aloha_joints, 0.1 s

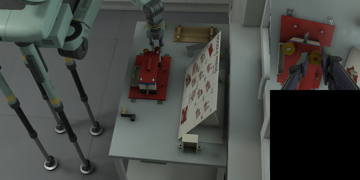R joints -79 110 75 120 65 92 -145, 602 93 151, 0 0 -100, 98 19 0, 24. Torso joints 618. Base. Camera 840 -1179 1560, -17 57 -80, 98 15 -11
[-1.379, 1.924, 1.311, 2.100, 1.133, 1.603, -2.536, 0.20, 0.618, 0.000, 0.000, 0.000]

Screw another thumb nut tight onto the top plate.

[-1.387, 1.949, 1.335, 2.108, 1.125, 1.568, -2.686, 0.13, 0.618, 0.000, 0.000, 0.000]
